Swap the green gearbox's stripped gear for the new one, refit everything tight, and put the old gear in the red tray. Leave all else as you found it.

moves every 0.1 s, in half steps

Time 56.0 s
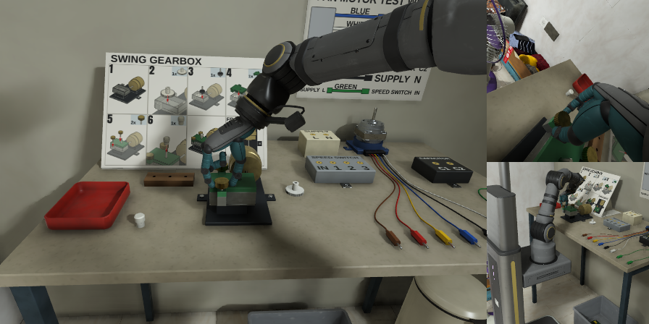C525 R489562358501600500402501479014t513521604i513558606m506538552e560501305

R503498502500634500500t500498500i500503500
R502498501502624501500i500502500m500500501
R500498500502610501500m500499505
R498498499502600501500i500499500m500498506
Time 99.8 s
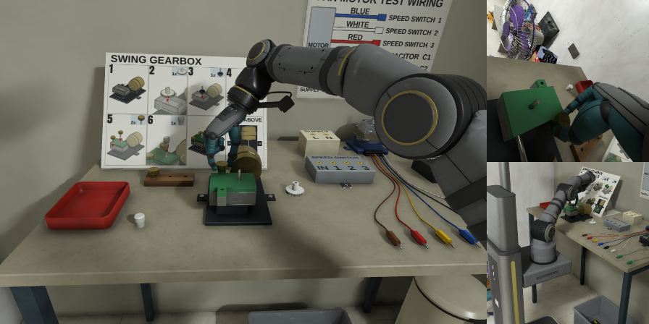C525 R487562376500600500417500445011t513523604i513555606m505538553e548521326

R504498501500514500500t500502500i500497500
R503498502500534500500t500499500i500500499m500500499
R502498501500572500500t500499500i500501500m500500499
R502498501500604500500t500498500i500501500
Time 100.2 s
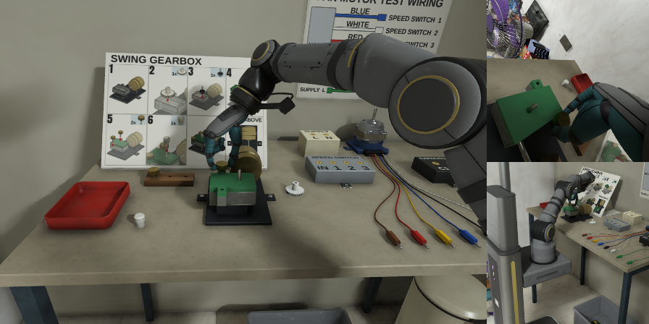C525 R487562376500600500410500456013t513522604i513557606m505537553e550515322

R503498499502628501500t500497500i500502500
R504498498502636501500t500497500i500503500
R504498501502632501500t500498500i500503500m500500501
R503498499502626501500i500502500m500499504
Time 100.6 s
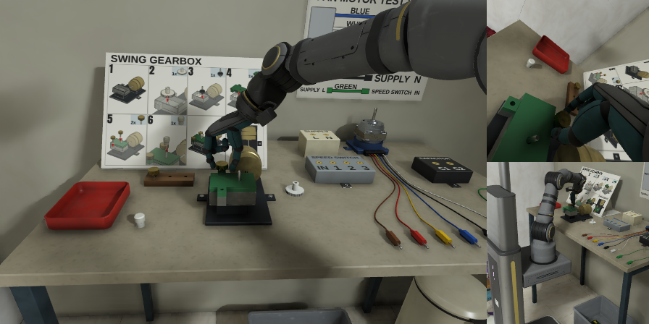C525 R488563376501600499408501539017t512519604i513559606m505537553e555502305

R500496500502620501500m500499506
R498496499502618501500m500499506e462496442
R499496502503618499500m500500505
R499498502503626499500m500500502
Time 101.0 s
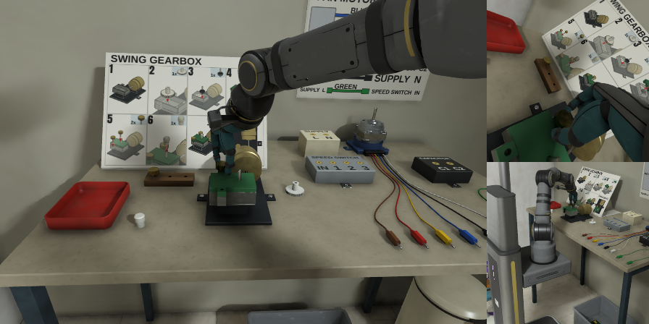C525 R488563376500600498458502591017t512518604i513560606m505536559e550500294

R501496503504634498500m500500502
R501496503504638498500m500500502
R501496503504638498500
R500498500502632497500
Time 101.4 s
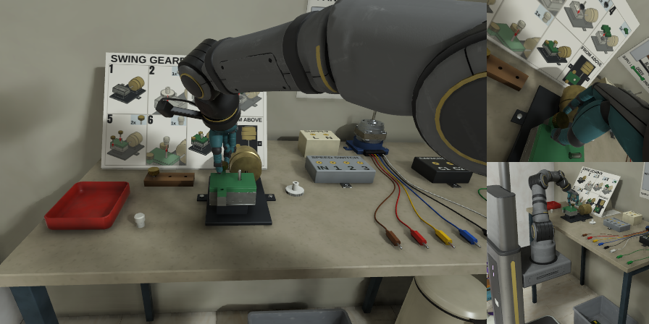C525 R488562376499600499538501593017t512518604i513561606m505536562e533510293

R499498497501622498500
R499502497499584497500
R501504496498544499500t500501500
R502502497498514499500
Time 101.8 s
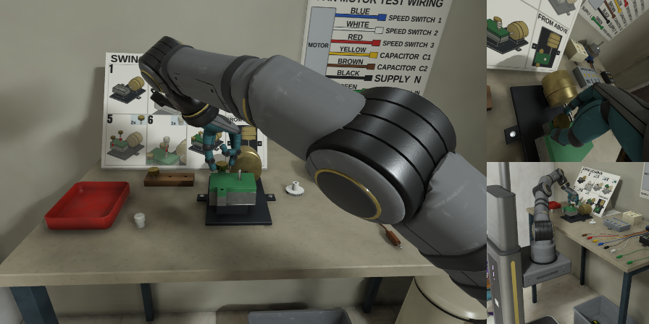C525 R488562376500600500581500559018t512518604i513561606m505536562e523525304

hold
hold
Rt500502500i500496500
Rt500505500i500493500
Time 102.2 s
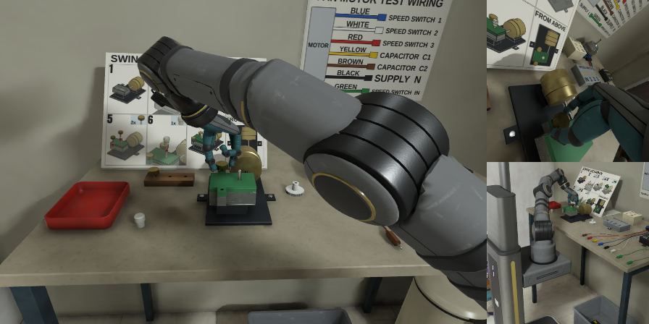C525 R488562376500600500583500556015t512519604i513559606m505536562e523525304

hold
Rt500499500i500493500
Rt500501500i500497499
Rt501506499i501493498
Rt501513497i502489496m500500498
Rt501516496i502486496m500500497
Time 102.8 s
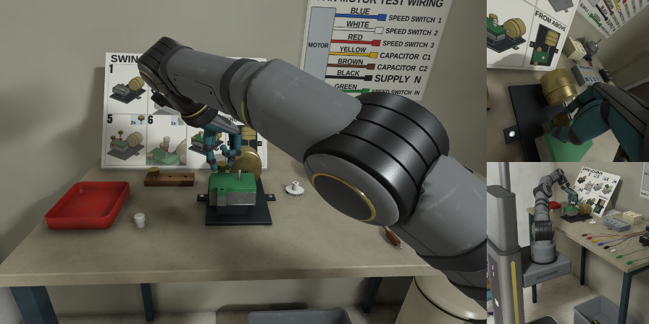C525 R488562376500600500582500557011t513522604i513553605m505536561e523525304

R502498501500496500500
R502498501500464500500i502486495m500500497
R502498501500422500500m500500497
R502498501500388500500
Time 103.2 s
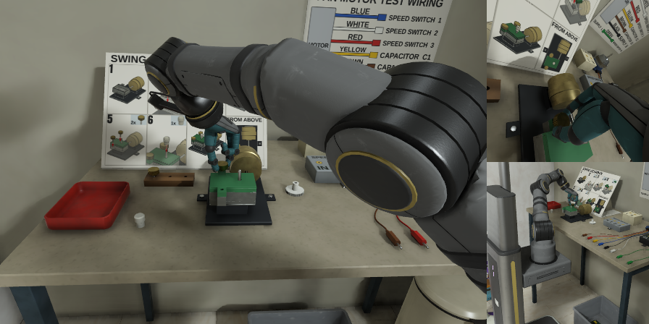C525 R488562376500600500570500572010t512522605i513553605m505536558e526519299

R502498501500370500500
R501500498500360500500i502487496m500500497
R501500498501356503500
R501498498501360503500
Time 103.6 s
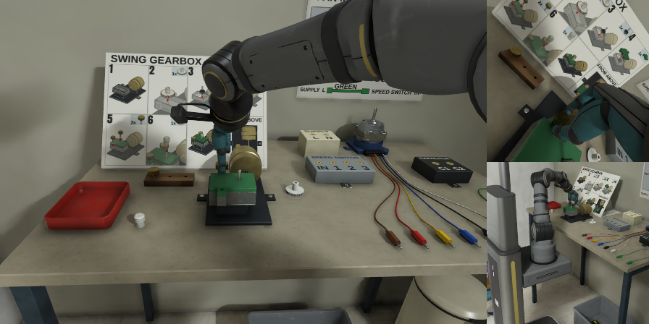C525 R487562376500600499483501599010t513523604i513554606m505536555e543503292

R503498499502370501500
R503498499502378501500t500512496i502485495m500501499
R503498499502378501500
R502498501499376502500
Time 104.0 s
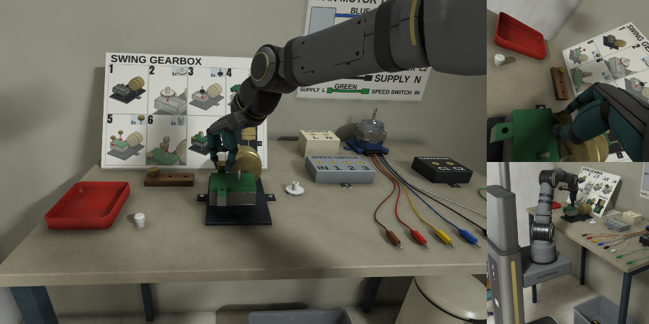C525 R487562376502600501420501560010t513524604i512555606m505537554e554500299

R502498501498368503500
R502498501498362503500e484552596
R502498501498362503500
R503498500498368503500
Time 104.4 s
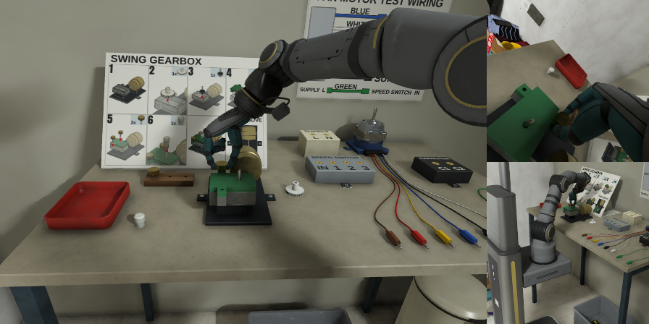C525 R487562376501600501402501481010t513523604i513554605m505537553e553508314

R504498501496390502500
R504498501496432502500
R504498501499470502500
hold
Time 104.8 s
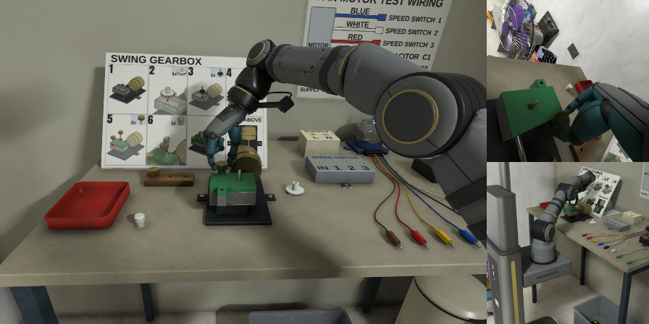C525 R487562376500600500417500444010t513523604i513554605m505537553e548521326

hold
R504498501
R504498501500506500500t500508498i502491497
R504498501500522500500t500501500i500498500
R504498501498548499500t500499500i500501500
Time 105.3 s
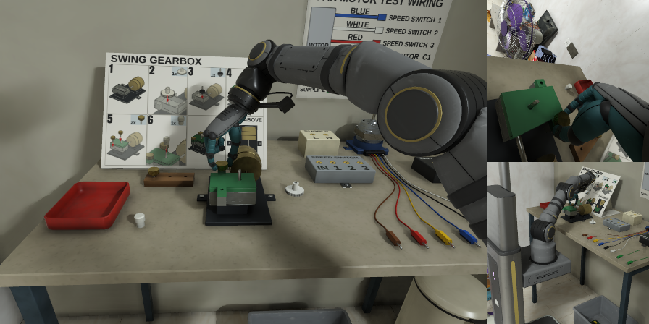C525 R487562376499600500415500448011t513522604i513555605m505537553e549519325

R503498499498586499500t500498500i500501500
R502498501500616500500t501498500i500501500
R504498501501634498500t501497500i500502500
R504498501500636500500
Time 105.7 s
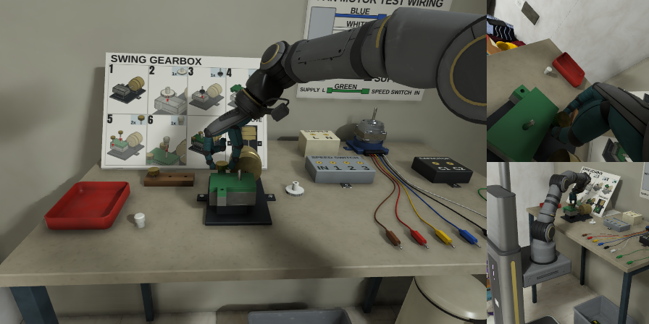C525 R487562376501600500400501507015t513520604i513557606m505537553e554506311

R504498501502632501500t500499500
R502496501502624501500
R500496500502620501500t500501500
R500496500502618501500e457500446
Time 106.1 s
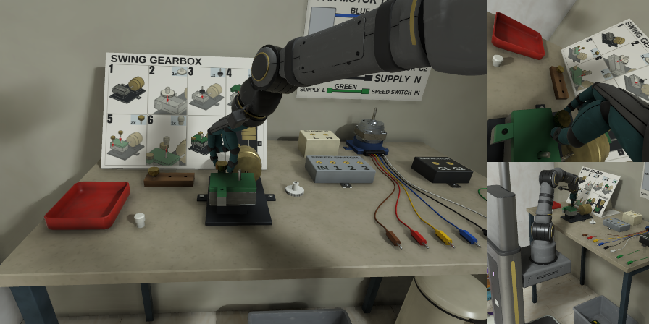C525 R488562376501600498434502575017t513519604i512559606m505537553e554500298

R501496503503622499500
R501496503504628498500
R501496503504636498500
R501496503504638498500i500501499m500499503
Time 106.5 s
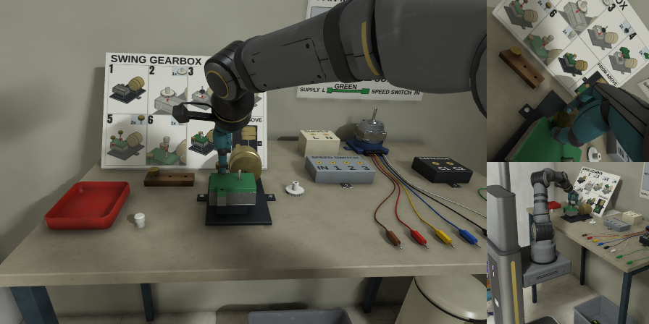C525 R488562376499600498505502600016t513520604i512559606m505537553e541504292

R500496500504636498500t499499500m500500505
R500498500502630497500m500500505
R501500498501610498500i500501500m500500504
R501502498499568497500m500500502
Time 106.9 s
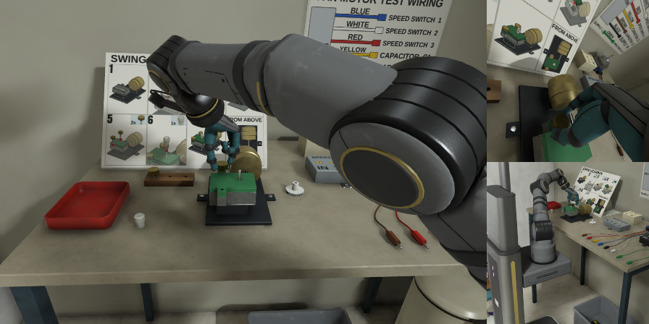C525 R488562376499600500569501572017t512519604i513560605m505537558e525521300

hold
Rm500500502
R501500498
hold
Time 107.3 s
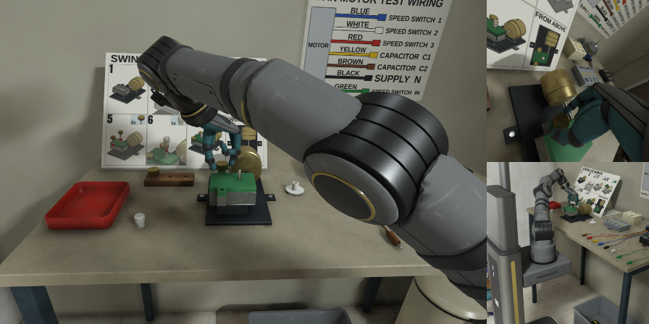C525 R488562376500600500582500557017t512519604i513560605m505537561e523525304

Rt500504500i500497500m500500502
Ri500496500
hold
Rt500499500i500496500
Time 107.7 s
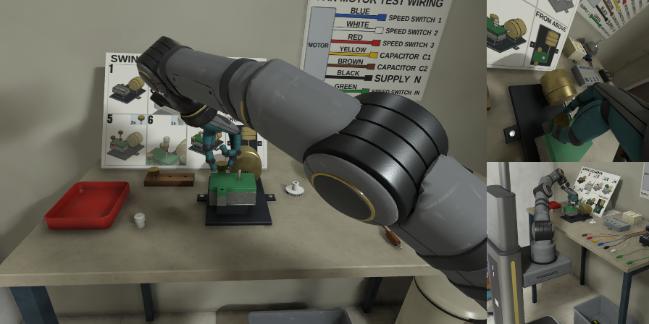C525 R487562376500600500582500557014t512521604i513557605m505536562e523525304

Ri500496500
Ri500496500
Rt500501500i500499500
Rt501507499i501495498m500500499
Rt501512498i502490497m500500497
Rt501513497i502488496
R502498501500486500500t501513497i502487496m500500497
R502498501500450500500m500500497
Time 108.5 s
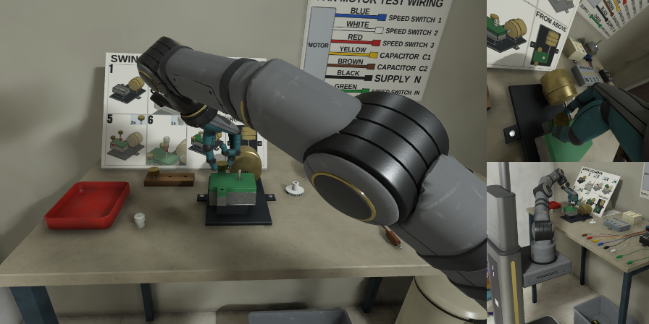C525 R488562376500600500581500558010t513522604i513554605m506537560e523525304

R502498501502412501500
R502498501501384503500m500500497
R502500501499368502500
R502500501500358500500
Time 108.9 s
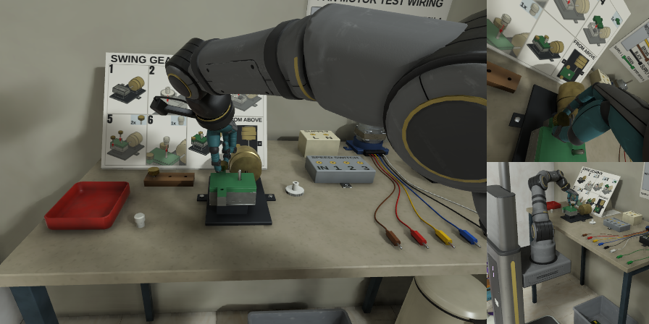C525 R487562376500600499531501595011t513522604i513553605m506537556e535508293

R501500498502356501500m500500498
R501498498502362501500
R503498499502374501500
R503498499502380501500i502487496m500501498
